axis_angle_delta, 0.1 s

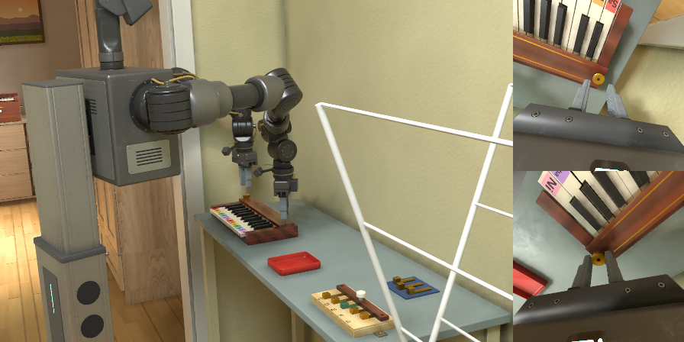R 570 -33 79, -1 0 -100, 72 69 -1, 24. L 660 303 107, 0 0 -100, 11 99 0, 30. Base. Camera -664 -1612 677, 57 79 -22, 80 -59 -5

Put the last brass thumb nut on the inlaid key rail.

right position: 0.0 0.0 -0.4; gripper: 0.0
left position: 0.0 0.0 0.0; rotation: 0.49 -0.79 0.36 0.1
base: 0.0 0.0 0.0
